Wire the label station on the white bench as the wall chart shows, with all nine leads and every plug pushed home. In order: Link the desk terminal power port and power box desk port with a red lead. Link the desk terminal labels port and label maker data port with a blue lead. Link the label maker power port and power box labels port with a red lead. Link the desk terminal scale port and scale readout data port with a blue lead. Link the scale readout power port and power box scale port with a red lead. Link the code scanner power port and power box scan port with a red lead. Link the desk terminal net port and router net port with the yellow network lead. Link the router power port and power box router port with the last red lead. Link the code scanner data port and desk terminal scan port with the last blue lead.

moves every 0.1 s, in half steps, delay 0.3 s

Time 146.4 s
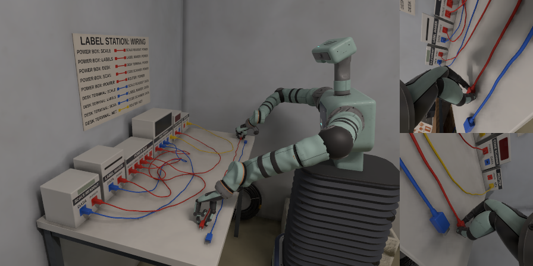C520 R572641624513590542405500530003t513527604i513549605m505537560e635577652 L508641424487590458595500470002t513470604i513449605m506463561e595562411

Rm500500498
hold
Rt501505499 Lm500500497
R500494500500498500500 L502494502
R500478500500494500500 L503474507500502500500
R502458502500490500500 L504448513500504500500t501492498i501507498m500500498
R502448502500480500500 L505424527500510500500t501495499i501504499
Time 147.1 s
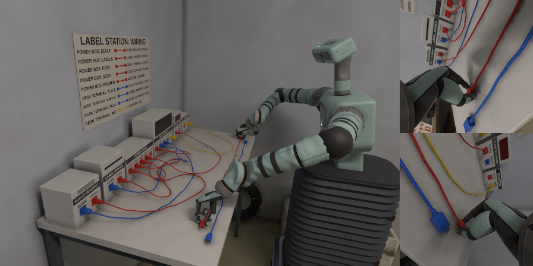C520 R572641624513590542405500530004t513527604i514549606m505537556e635577652 L508641424487590458595500470002t513470604i513449605m506463556e595562411

R500448502500470500500 L508414542500518500500t500497499i500503499m500499500
R500450502500466502500 L509420561500526500500t501495499i501505499m500500501
R498452502500466500500 L508432575500532500500t501494498i501506498
R495454503500466500500 L509452583500536500500t501493498i501507498
R495458503498464500500t501506498i500494498 L510472587502538500500t501492498i501508497m500500499
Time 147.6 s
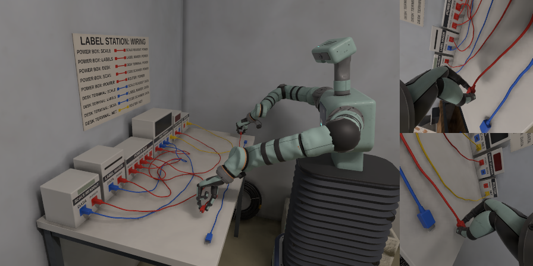C520 R571630624505590544401500512004t513527604i514549606m505537556e642569656 L509625431482590460592500460003t513471604i513449605m506462554e599554410

R493462503498464500500t501505498i500495498e527468507 L510486589502538500500t501491497i501509497
R491468502500466500500t501506498i501494498 L510490587500536500500
R485476503500466500500i501493498m500500499 L510492585500536500500t501492497i501508497
R483484505498464500500t501504499i501495499 L510492585502538500500t500496499i500504499e470506521
R481488505498464500500t501505499i501494498 L509494581502538500500t500497499i500503499m500500501e470506521
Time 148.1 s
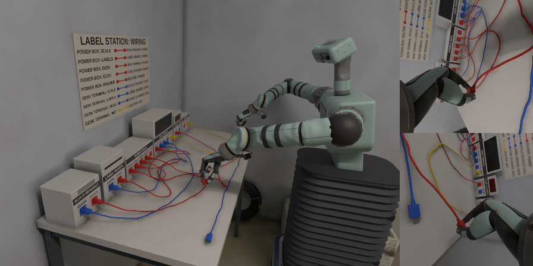C520 R568619624491590543402500478003t513527604i513549606m505537556e650561659 L510616455470590468572500431002t513470604i513449605m506463553e596554412

R478490506500464500500t501507499i501493498 L510496577500538500500t501495499i501504499e467516522
R478494506500464500500t500508498i501492497m500500499 L509500571500538498500t501496499
R479496504500464502500t500510497i501492497m500501498 L508502567502538500500m500500501
R481498505500464502500i502490497 L507502562502538500500i500504499
R483500505500464500500t501510496i502490496 L507502560500538500500m500500501
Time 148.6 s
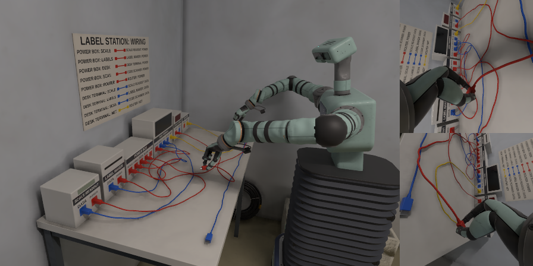C520 R562616625478590537415501447003t514527604i513548606m505537555e652559660 L512615477461590480544500410002t513471604i513449605m506463554e589557416

R483502505500464500500t501510497m500500499 L509502561500538500500
R481504505500464500500 L509502561502538500500t501495498i501506498
R481504505500464500500 L507502560502536500500t501494498i501507498
R483504505500464502500 L505502560500536500500t501493498i501508498m500500499
R483504503500466502500 L505504558500536500500t501491497i501508497m500500498
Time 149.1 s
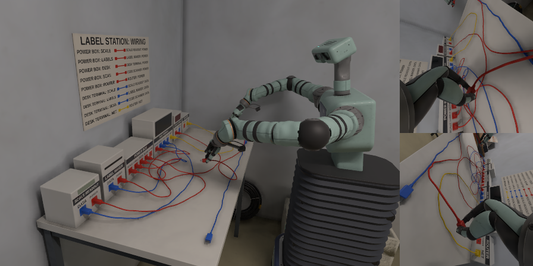C520 R556616626467590527438500422003t514528604i514548605m505538553e649560659 L513617495457590496509500400002t513471604i513449605m506463555e581562423

R485504503500468500500 L506502554502534500500t501490497i501509497
R489504502500476500500 L507500540502526502500
R494500501500484502500 L505500525500518502500m500499499
R500498500502492502500t501509497i501492497 L504498511500508500500t501492498i501508498
Rt500505499i500495499 L504496503t501496499i501504499
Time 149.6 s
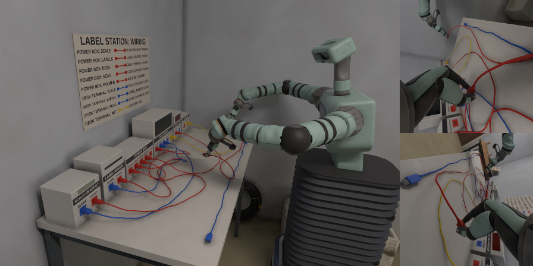C520 R550618627460590514465500406003t514528604i514548605m505538553e644567657 L514618511458590511476501403002t513470604i513450605m506463553e574570432

R502496498500500500500t500504499i500496499m500499501 Lt501497499m500501501
Rm500499502 Lm500501502
Li500504499m500501503
Rm500500502
hold
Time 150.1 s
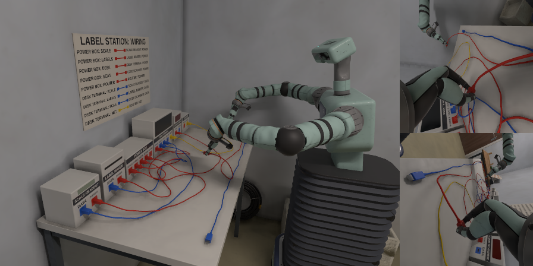C520 R550619627458590512470499404004t514527604i513549606m505537553e643568657 L515618514458590513471500404003t513471604i513449605m506462553e573570433

hold
L503498496
hold
hold
hold
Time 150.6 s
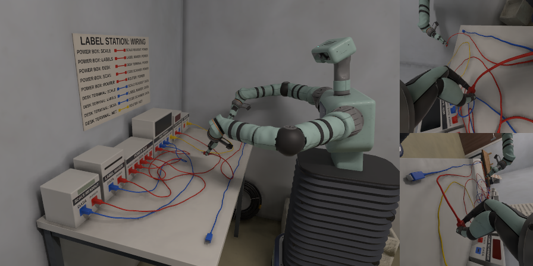C520 R549619627458590512470499405003t514527604i513549606m505537556e643568657 L515619514458590513471500404002t513471604i513449605m506463556e573571433

B503500500
B511500500
R500498500 B522500499
B533500499
B542500499
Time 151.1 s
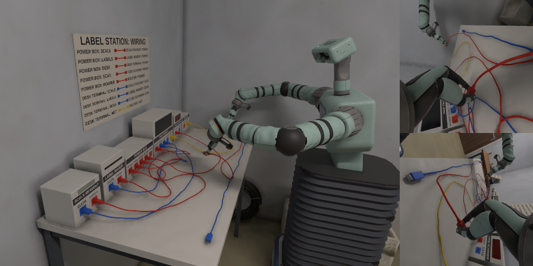C520 R548618627458590513470499405003t514527604i513549606m505537556e641568658 L514618514458590513471500404002t513471604i513449605m506463556e571571434

B550499498
B554499498
B556500498
B555500498
B551499499
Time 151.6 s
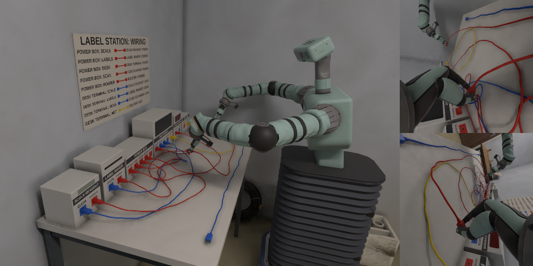C520 R525619636459590513470499405003t514527604i513549606m505537556e619568665 L490619522459590513470500405002t513471604i513449605m506463556e548571442

B545499499
B537500499
B527500499
B515500499
Lt499496499
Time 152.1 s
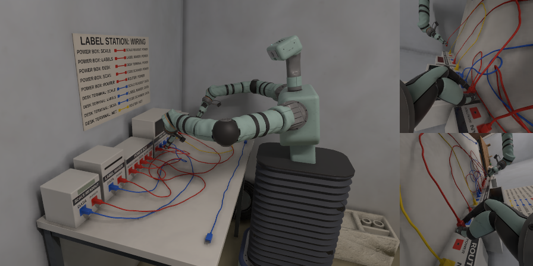C520 R501619645459590513469499405003t514527604i513549606m505537556e596568674 L464619532459590513470500405002t513471604i513449605m506463556e523570450

hold
hold
hold
hold
hold
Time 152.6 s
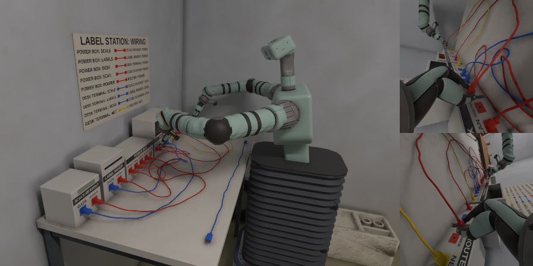C520 R499618645458590513469499405003t514527604i513549606m505537556e592568675 L462618532458590514469500405002t512471604i513449605m506463556e519570451

hold
hold
L504494499
hold
hold
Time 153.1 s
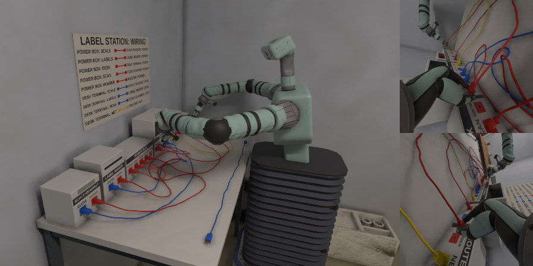C520 R498619646459590513469499405003t514527604i513549606m505537556e592568675 L461619533459590514469500405002t512471604i513449605m506463556e519571452

R496516499500498498500 L496516499498500498500
R490534500499496496500 L492536500497498493500
R482548499497496493500 L486550501498496491500
R480554500498494491500i501494498 L482552501496498491500
R477536504 L479536502497498493500t501496499i501505498
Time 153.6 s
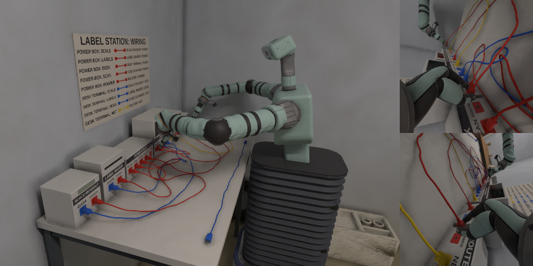C520 R497623646460591512471500404003t514527604i513549606m505537556e590570674 L461623533461591513470500405002t512471604i513449605m506463556e518573453

R478514506t499506498i501493498 L478514506498498498500t501495499i501506498
R487502504t500507498i501493498m500500499 L487502504t501496499i501505498m500500499
Rt500506498i501494498 Li500504499
Rt500504499i501495499 Lm499500500
hold
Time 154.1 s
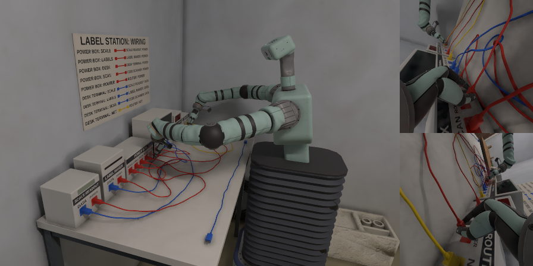C520 R491632647463593510473499404003t513527604i513549606m505537555e582577669 L455632534466593510471500404002t513471604i513449605m506463556e515578460

Rm500500501
L502496500502500502500
L502496500501498504500
R502496498502502500500 L502496498501498506500
L502496498501498506500
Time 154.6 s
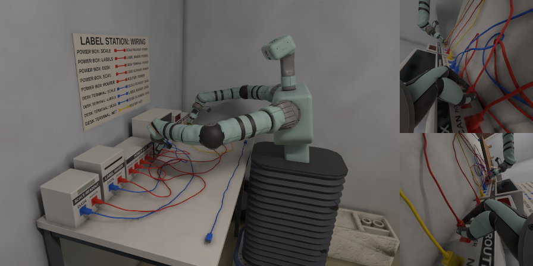C520 R491631647463592510473500404004t513527604i514549606m505537555e582577669 L455632534465593510471500404003t513471604i513449605m505463555e515578460

R502496500500502502500 L502496498503498505500
R500496500500502502500 L502496498503498505500
R498496500 L502496500501498504500
R498496500 L502496500501498504500
R498496500 L502496500501498506500
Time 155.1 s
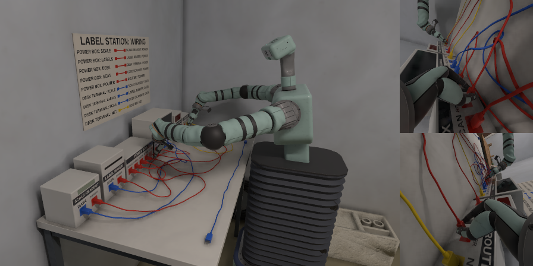C520 R490631647463592511471500404004t513527604i514549606m505537556e583577669 L455631533460591511473500404003t513471604i513449605m505463555e517578458

R498496500500502500500 L502498498501498506500
R498496502 L500498500501498504500
R498496502 L496496501502498502500
R498496500 L493496503
R498498500 L493496503
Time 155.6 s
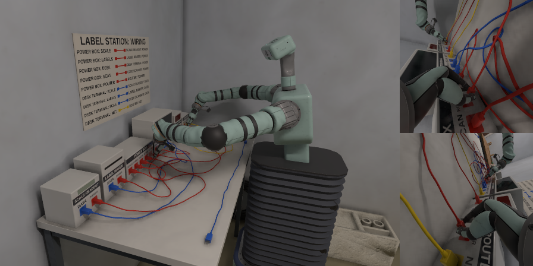C520 R489631647463592511471500404004t513527604i514549606m505537556e582577669 L454631534456589511475500403003t513471604i513449605m505463555e517578457

Rt501506499i501494498 L496498501
Rt501507498i501493497 Lt500496499
Rt501508498i501492497m500500499 L500498500t499495499i501506498
R500498500t500509497i501491497m500500498 Lt499494498i501507498m500500499
Rt500510497i501490497 Lt500490497i502510497
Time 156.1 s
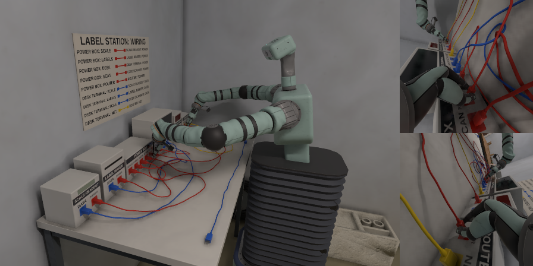C520 R489631647463592511471500404003t514527604i514548606m505537556e581577668 L453631534455589511476500403002t513471604i513449605m505463555e517579458

R498496502500498502500t501519493i503481492 L498498500500502502500t501480492i503519492
R497498504t503529486i506471484 L496498499t503470485i506528484
R497498504502498500500t503531484i506469481 L496498501502502502500t503469483i504529482m500499499
R497498504502498502500t503532483i507468480 L496498501502504502500t504469483i502529482
R495498505500498502500i507468480m500501499 L494498501502504502500i505529483m500499499
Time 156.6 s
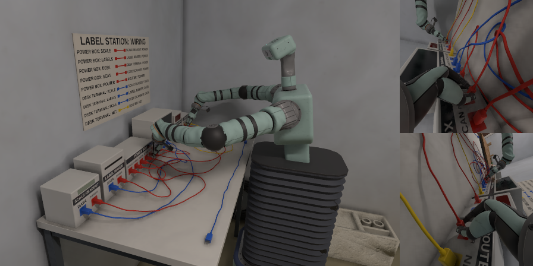C520 R488631647462592511471499404002t514529604i514548606m506537554e581578668 L452631534455588511475500403000t513470604i517451605m505463555e517579458

R493498505500496502500t503531484 L492498500500504502500
R491498506 L490500500
R488500508500498500500 L486500501500502502500
R486500508500498500500 L483500503
R484500507 L481500503
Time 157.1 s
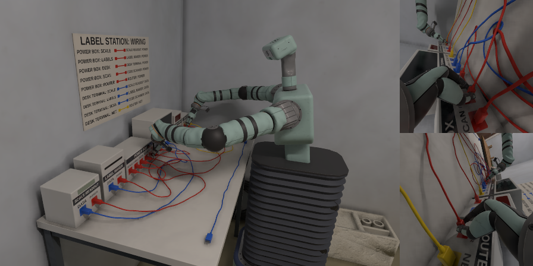C520 R488631648461592510474499403001t515529604i514548606m506538553e579579667 L452631534454588514472500404001t514469604i514451605m505462553e516581459

R486500508 L484500501500500500500
L488498500
hold
hold
R500500502t500516493i503482492 L496498499t500484493i502516493
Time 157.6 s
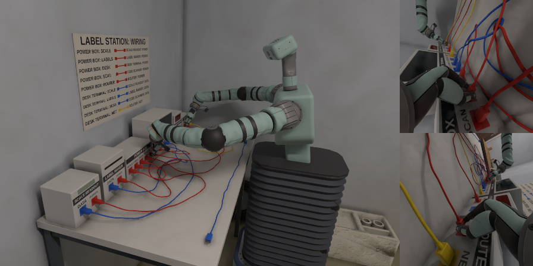C520 R486631648461592509476499403001t517530604i514548606m506538553e577579666 L450631535454588514470500405000t515469604i514450605m505462553e516582461

R504500499t499500500i500499500 L504498499t499500500i500501500
R504498499t500499500i500501500 Lt500501500i500499500
R504494499t501499500i500501500 L502494498e498492498
R509480498502506500500t501499500i500502500e507480507 L511476496500496500500e502480490
R515462495502512500500t500501500i500499500 L522452492500492500500t500500499i501500500e506468477
R520456493500522500500t499495500i499506499m500500501 L537432487502484500500t500507500i501495500m500500502e513450464
